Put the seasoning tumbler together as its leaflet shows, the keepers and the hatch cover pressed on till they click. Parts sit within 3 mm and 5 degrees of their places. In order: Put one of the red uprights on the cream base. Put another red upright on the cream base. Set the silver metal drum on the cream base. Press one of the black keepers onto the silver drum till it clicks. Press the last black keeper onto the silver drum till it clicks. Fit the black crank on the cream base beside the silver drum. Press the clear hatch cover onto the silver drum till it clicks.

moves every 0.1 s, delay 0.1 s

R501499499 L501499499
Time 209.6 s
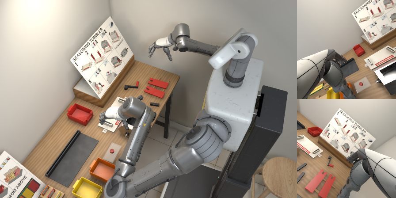C552 R516805563500600500407500536104t509490633i525612635m507613635r489613631e620791549 L460802449500600500593500464104t509510633i525388635m506387635r489387631e474781356

B503504495
B510512482
L499500498 B521524465
B530534450
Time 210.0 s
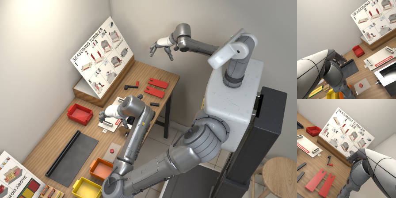C552 R519805564500600500409500541104t509490633i525612635m507613635r489613631e620791545 L457801453500600500591500459104t509510633i525388635m506387635r489387631e465781359

B537541439
R497499497 B539543435
B538542437
B533536445
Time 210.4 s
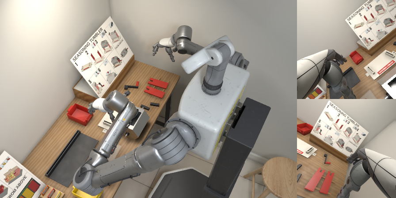C552 R522804564500600500417500556104t509490633i525612635m507613635r489613631e620791527 L441802465501600500583499444104t509510633i525388635m506387635r489387631e435781372

B525527459
B514516476
hold
hold
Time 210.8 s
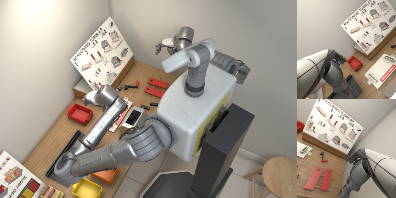C552 R524805564500600500422500563104t509490633i525612635m507613635r489613631e620791519 L436802472501600500578499437104t509510633i525388635m506387635r489387631e422781380

hold
hold
hold
hold
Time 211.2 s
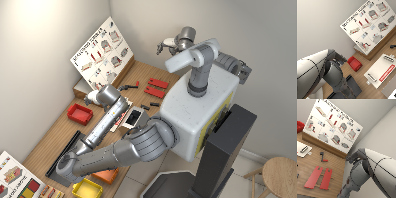C552 R525805565500600500422500563104t509490633i525612635m507613635r489613631e620791520 L437802472500600500578500437104t509510633i525388635m506387635r489387631e422781380

hold
hold
hold
hold
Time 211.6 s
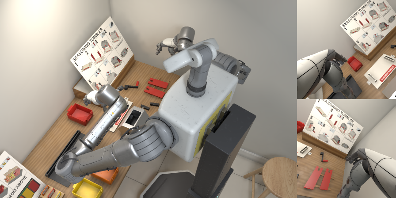C552 R525805565500600500422500563104t509490633i525612635m507613635r489613631e620791520 L437801472500600500578500437104t509510633i525388635m506387635r489387631e422781380

hold
Ri499500500m500493500r500499500
Ri496500500m499472494r499479500
Ri493500500m499446474r499445485
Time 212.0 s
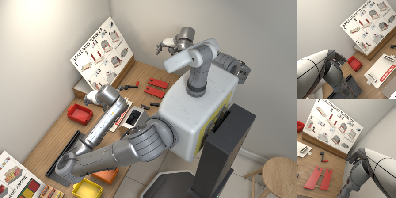C552 R525805565500600500422500563101t509490633i524612635m506603635r488608632e619791520 L437802472500600500578500437104t509510633i525388635m506387635r489387631e422781380

Ri493500499m500444451r500436458
Rm501465457r501455444
Rm501488475r502483456
Rm501497492
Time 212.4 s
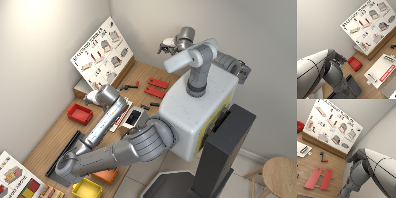C552 R525805565500600500422500563072t509490633i517608636m506547586r489543578e620791520 L437802472500600500578500437104t509510633i525388635m506387635r489387631e422781380

Rm500500494
R500500499500501500500t501504501i500501500m500500495r500500498
R497507500500506499500t501507501i499498500
R492516501501513498500t502510501i500494500
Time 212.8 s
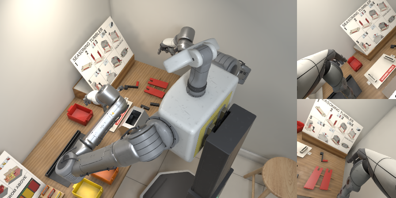C552 R525806565500600500424501565067t509494634i517607636m507547580r489543572e618792520 L437801472500600500578500437104t509510633i525388635m506387635r489387631e422781380

R487526503501521496500t502510500i500491500
R484533504502526495500t502510500i500490500
R483537504502528495500t502509500i500491500
R483537504502529495500t500509500i500490500m500500499r500501499
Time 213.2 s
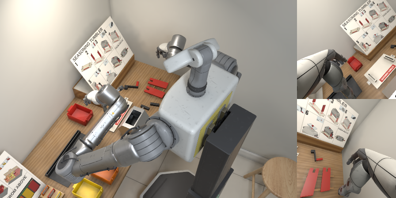C552 R519819567506600499450504587049t511506634i516595636m507547580r489543572e605802515 L437802472500600500578500437104t509510633i525388635m506387635r489387631e422781380

R483537505502529494500t500499500i500502500m500501500r500501500
R483537505503529494500t500500499i500501500m500500501
R483537505503529494500t500504500i500495500m500500501
R483537505502529495500t501522498i501476497m500500497r500500498
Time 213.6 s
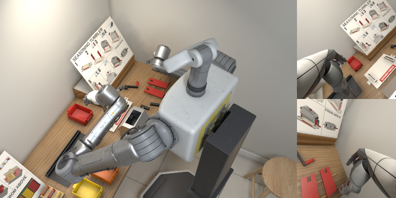C552 R513834570513599498490504599045t512509634i516593636m507547581r489544571e585809510 L437802472500600500578500437104t509510633i525388635m506387635r489387631e422781380

R483537506502529495500t500501500i500502499m500500499r500499500
R484538505502528494500t499500500i500502500e450502496
R486539504502524495500t498492501i499510501m500500502r500500501e457499498
R490538503502518497500t499494500i500504500
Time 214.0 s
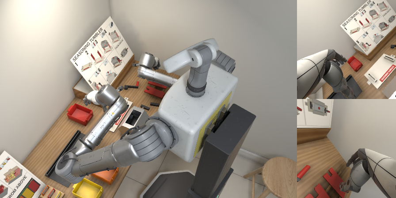C552 R506850572519598493528502596038t513514634i516588636m507547580r489543571e566811507 L437802472500600500578500437104t509510633i525388635m506387635r489387631e422781380

R495530502501510498500
R500519500
R502509499
R501503499501500501500
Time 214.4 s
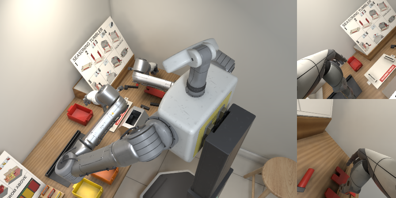C552 R505860572520598492537500593044t512510634i516592635m507547580r489544571e561811506 L437802472500600500578500437104t509510633i525388635m506387635r489387631e422781380

hold
hold
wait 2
R502498499
hold
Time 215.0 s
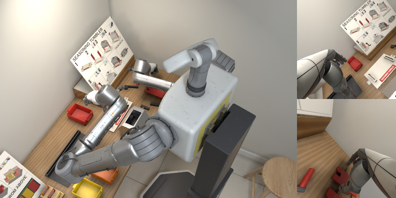C552 R504860572519598492537500593044t512510634i516592635m507547580r489544571e561811506 L437802472500600500578500437104t509510633i525388635m506387635r489387631e422781380

hold
hold
Re500497505
R500498500e508492518
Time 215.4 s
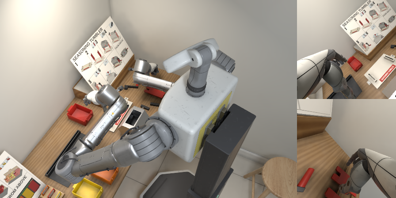C552 R505860572519598492537500593044t512510634i516592635m507547580r489544571e562811506 L437802472500600500578500437104t509510633i525388635m506387635r489387631e422781380

R500498500e515486533
Re517481541
Re515476542
Re512472542
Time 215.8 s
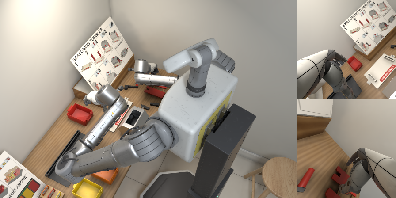C552 R505860573519598493537499593044t512510634i516592635m507547580r489544571e568804521 L437802472500600500578500437104t509510633i525388635m506387635r489387631e422781380

Re508469542
Re504467541
R500498499e500464539
Re496462537
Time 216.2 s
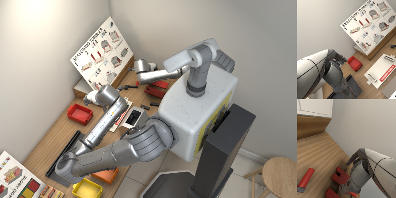C552 R505860573520598494537499593044t512510634i516592635m507547580r489544571e571794533 L437802472500600500578500437104t509510633i525388635m506387635r489387631e422781380

Re492460535
Re488458532
Re483457529
R500498499e480457525
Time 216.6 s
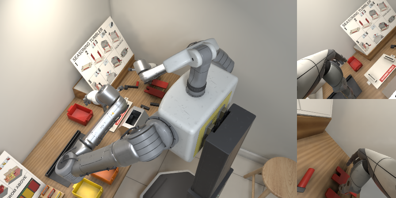C552 R505860573519598493537499593044t512510634i516592635m507547580r489544571e567774550 L437801472500600500578500437104t509510633i525388635m506387635r489387631e422781380

R501498499e479462520
Re485476511
hold
hold
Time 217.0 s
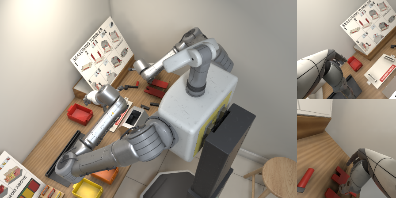C552 R505860573519598493537500593044t512510634i516592635m507547580r489544571e562764555 L437802472500600500578500437104t509510633i525388635m506387635r489387631e422780380

hold
hold
R499507499
R498515499
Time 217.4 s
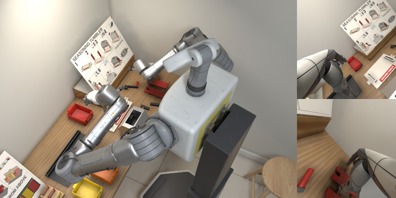C552 R505861573519598492537500593044t512510634i516592635m507547580r489544571e562765555 L437802472500600500578500437104t509510633i525388635m506387635r489387631e422780380

R499519499
R499518499500500500500
R500514499
R500509499
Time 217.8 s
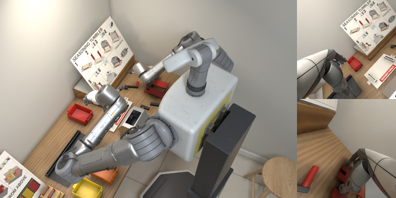C552 R504868573520598492537500593044t512510634i516592635m507547580r489544571e559769552 L437802472500600500578500437104t509510633i525388635m506387635r489387631e422780380

R501504499
hold
hold
hold
R501500499t501503500i501496500
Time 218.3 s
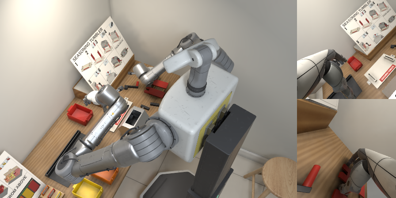C552 R504869573520598493537499593044t512509634i515592635m507547580r489544571e559770552 L437802472500600500578500437104t509510633i525388635m506387635r489387631e422780380

R501496499t501505500i501494500
hold
hold
Rt500506500i500492500m500500499
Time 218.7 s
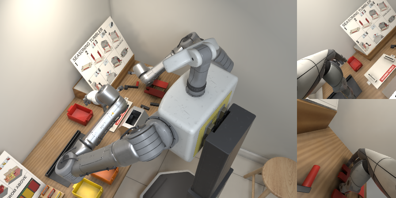C552 R504868573520598492537500593037t513514634i516586635m507547580r489544571e560769552 L437802472500600500578500437104t509510633i525388635m506387635r489387631e422781380

R501498499t501522497i502477496m500500497r500500497
Rt500499500i500499500m500499500r500499500
Rt499498500i500499500m500500501r500500501
Rt500506499i501493499m500500499r500500499
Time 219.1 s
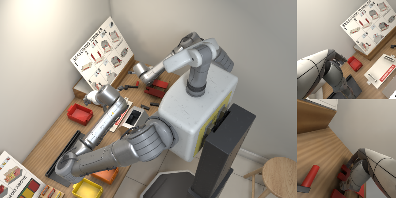C552 R504868573519598492537500593032t513516634i517581635m507547580r489543571e560769552 L437802472500600500578500437104t509510633i525388635m506387635r489387631e422780380

Rt501515498i502484497m500500496r500500497
Rt501518497i502482496r500500497
Rt501519497i501482496m500500497r500500497
Rt501519497m500500497r500500497
Rt501519497m500500497r500500497
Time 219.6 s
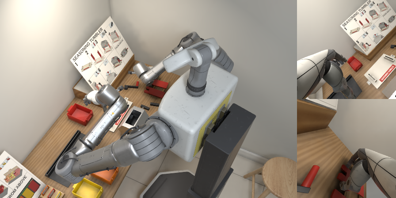C552 R504868573519598492537500593029t513518634i517578635m507547575r489543567e560769552 L437802472500600500578500437104t509510633i525388635m506387635r489387631e422780380

Rt501519497m500500497r500501497
R500496498t501519497m500500497r500501497
R499486498500499501500t501519497m500500497r500501497e501491506
R498476496499498503500t501519497m500500497r500501497e507484510
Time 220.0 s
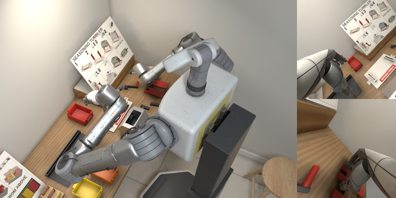C552 R504867573519598492537500593029t513518634i516578635m507547571r489544563e560768553 L437802472500600500578500437104t509510633i525388635m506387635r489387631e422781380

R493472491496493509500t501519497m500501497e518480512
R488474486493489516500t501519497r500501499
R485478483492486519500t501518497m500501499r500502499
R485481482492486520500t501518497
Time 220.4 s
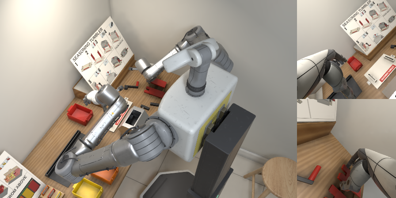C552 R500857569505599487526511596029t513518634i516578635m507548568r489545561e570760558 L437802472500600500578500437104t509510633i525388635m506387635r489387631e422781380

R484484482491486520500t500518497
R484484482491486520500t500518497
R484484482492485520500t500518497
R484484482492485520500t500518497e523491501
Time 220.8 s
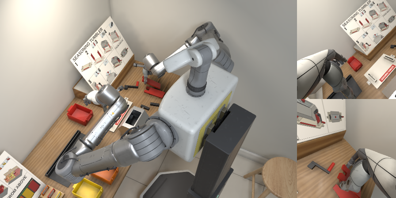C552 R493851562485596477504524597029t513518634i516578635m507548568r489547560e579757559 L437802472500600500578500437104t509510633i525388635m506387635r489387631e422781380

R483485483491486520500t500518497
R483485483491486520500t500518497
R483485483491486521500t500518497i503482497
R483485482492486521500t500518497
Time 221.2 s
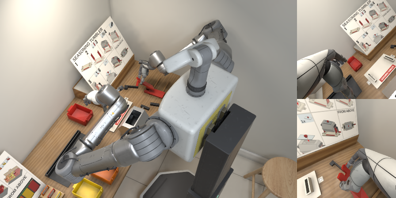C552 R484844553464584459473533591029t513518634i516578635m507548568r489547560e590755558 L437802472500600500578500437104t509510633i525388635m506387635r489387631e422781380

R483485483492486521500t500518497
R483486483492485521500t500519497
R482486483491485521500t500519497
R482487483492486520500t500518497
